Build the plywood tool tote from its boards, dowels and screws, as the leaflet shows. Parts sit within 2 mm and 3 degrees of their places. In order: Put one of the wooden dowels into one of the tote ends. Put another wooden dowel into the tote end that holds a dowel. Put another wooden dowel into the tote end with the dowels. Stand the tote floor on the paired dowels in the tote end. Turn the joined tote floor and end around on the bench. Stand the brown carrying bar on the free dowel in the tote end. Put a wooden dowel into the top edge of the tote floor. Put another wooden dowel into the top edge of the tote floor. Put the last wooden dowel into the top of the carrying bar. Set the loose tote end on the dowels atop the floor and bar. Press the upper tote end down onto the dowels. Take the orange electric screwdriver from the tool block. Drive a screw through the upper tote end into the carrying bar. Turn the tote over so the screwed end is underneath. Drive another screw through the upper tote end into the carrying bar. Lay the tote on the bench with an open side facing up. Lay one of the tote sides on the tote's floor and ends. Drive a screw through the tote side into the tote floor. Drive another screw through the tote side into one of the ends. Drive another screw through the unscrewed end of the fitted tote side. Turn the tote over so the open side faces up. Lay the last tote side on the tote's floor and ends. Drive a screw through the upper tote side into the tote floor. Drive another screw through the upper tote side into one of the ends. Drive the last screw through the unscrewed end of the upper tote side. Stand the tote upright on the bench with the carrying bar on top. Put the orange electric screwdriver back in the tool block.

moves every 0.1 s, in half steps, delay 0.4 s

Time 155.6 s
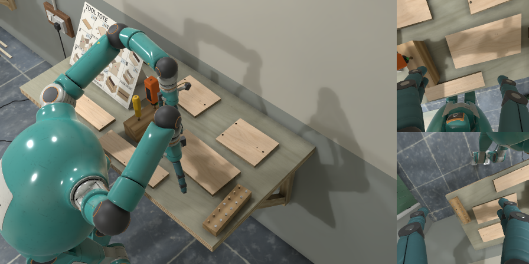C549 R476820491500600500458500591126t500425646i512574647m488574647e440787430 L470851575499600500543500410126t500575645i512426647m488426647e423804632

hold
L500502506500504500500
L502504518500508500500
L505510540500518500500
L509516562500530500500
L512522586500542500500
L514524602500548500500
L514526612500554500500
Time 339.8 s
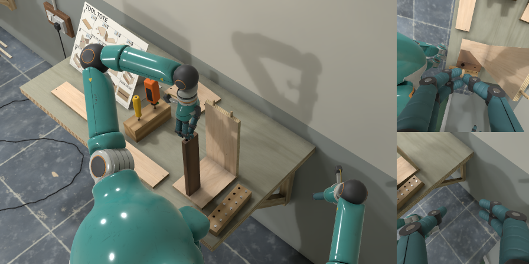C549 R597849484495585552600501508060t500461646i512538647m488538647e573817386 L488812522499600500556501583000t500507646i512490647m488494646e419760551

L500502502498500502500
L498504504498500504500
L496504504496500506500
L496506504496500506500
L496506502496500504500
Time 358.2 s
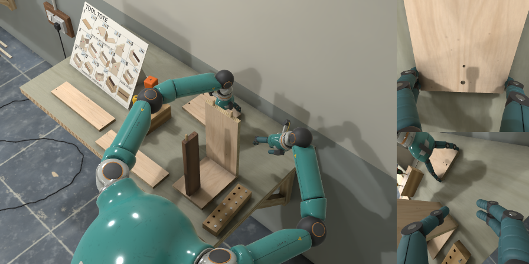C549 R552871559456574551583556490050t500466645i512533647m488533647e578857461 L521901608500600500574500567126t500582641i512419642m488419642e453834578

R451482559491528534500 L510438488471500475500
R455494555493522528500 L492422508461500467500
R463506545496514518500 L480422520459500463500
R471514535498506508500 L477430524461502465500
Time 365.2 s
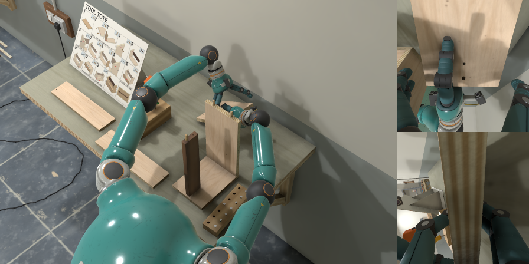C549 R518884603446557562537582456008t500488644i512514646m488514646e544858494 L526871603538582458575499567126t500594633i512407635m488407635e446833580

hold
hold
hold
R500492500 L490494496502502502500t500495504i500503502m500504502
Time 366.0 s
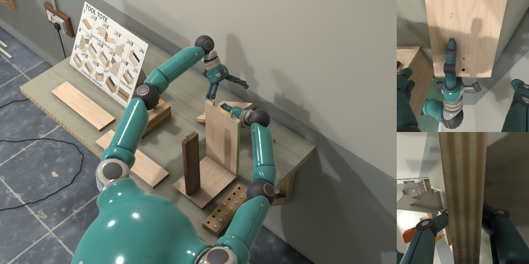C549 R518884603446557562537582456008t500488644i512514646m488514646e544858494 L522864606538582458575500566126t500594633i512407635m488408635e447830579

R500416492500508500500 L397440476520520504500t500493504i500506504m500506504e400460494
R502404488502510500500 L391442474524522505500i500505504
R502398484502514500500 L393452472526526507500t500497502i500505503m500505503
R502394482500516500500 L395470470528530511500t500497501i500506503m500505503
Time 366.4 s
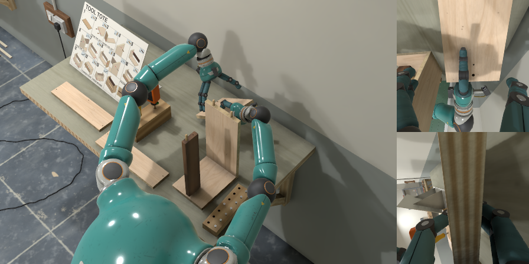C549 R518875603446557562537582456008t500488644i512514646m488514646e545853494 L510857603534586462580495560126t500585639i512413638m488413639e430825581

R500392482500518500500 L399492466530532515500t500497502i500507504m500505503
R500392482500518500500e506446494 L415524462528534519500i500505503m500504503
R500394482500520500500 L435552457524532519500t500498501i500504502m500505502
R502394478500524500500 L461580453518528520500t500497501i500506501m500506502
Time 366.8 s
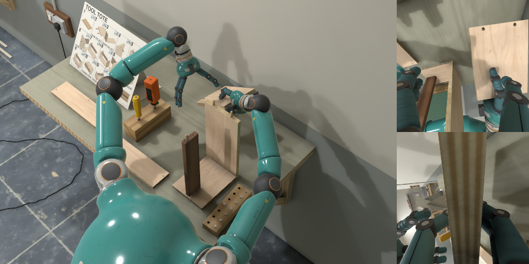C549 R519855601452557567533582453008t500488644i512514646m488514646e550843491 L487846598525593474589488544126t500580643i512419643m488419643e410819578

R501396474500528500500 L481598448514524518500t500496501m500506501
R501406468500532500500 L491608446512520516500i500506500m500506500
R499418464502538500500 L493612446510518516500t500497500i500505500m500505500
R499440464502540500500 L495602450508516514500t500495500i500505500m500505500e506510506
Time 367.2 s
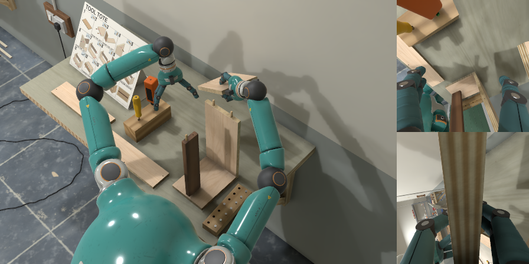C549 R519832597462557573525582449008t500488644i512514646m488514646e551830489 L470853590508599490598494519126t500576645i512425646m488425646e397820575

R501462468500538500500 L497586458506514512500i500505500m500505500
R501480476500530500500 L499560470506510508500t500496500i500505500m500505500
R502492484500520500500 L498538482504506504500t500496500i500505500m500505500
R500498492 L500516492t500496500i500505500m500505500
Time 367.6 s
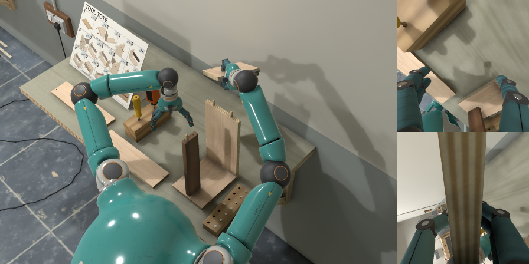C549 R519812591482557580512582445008t500488644i512514646m488514646e553818485 L467876579495600499600505504122t500572646i512433647m488433647e396824576

R500498496500502500500 L500504496500502500500t500496500i500505500m500505500
R500500498 Lt500496500i500505500m500505500
Lt500496500i500505500m500505500
Lt500496500i500505500m500505500
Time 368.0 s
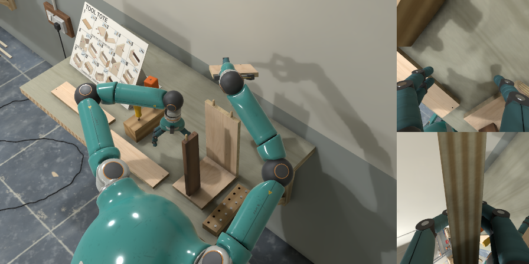C549 R520809586498557582501582443008t500488644i512514646m488514646e553814483 L466888574490599504599510498110t500566646i512439647m488439647e398825577

R500498500 Lt500496500i500505500m500505500
Lt500496500i500505500m500505500
Lt500496500i500505500m500505500
Lt500496500i500505500m500505500
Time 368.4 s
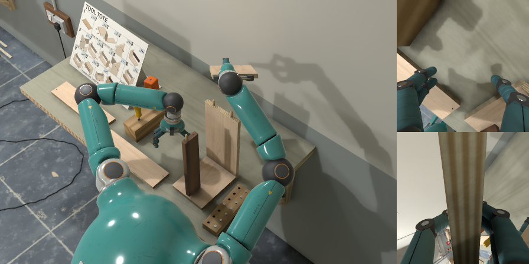C549 R520809586498557582500582443008t500488644i512514646m488514646e553814483 L467888573490599504599510497098t500561646i512445647m488445647e398825577

Lt500496500i500505500m500505500
Lt500495500i500505500m500505500
Lt500495500i500505500m500505500
Lt500495500i500505500m500505500
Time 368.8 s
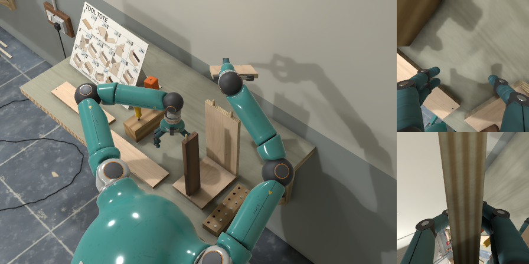C549 R520809586498557582500582443008t500488644i512514646m488514646e553814483 L467888573490599504599510497088t500556646i512451647m488451646e398825577

L500498500t500496500i500505500m500505500
R498490498 L500490500t500496500i500505500m500505500
R498474498e494476498 L500476500t500496500i500505500m500505500e500494502
R496458496502500498500e492456494 L500462500t500496500i500505500m500505500e498484502
